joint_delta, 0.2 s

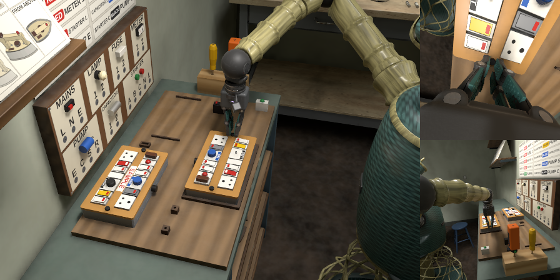R joints 126 46 62 122 -69 -77 -24, 604 -151 82, 0 1 -100, 100 2 0, 12. Torso joints 468. Camera 329 1011 965, 23 -75 -62, -96 -29 -1

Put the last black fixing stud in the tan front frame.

R498500497500497502500488
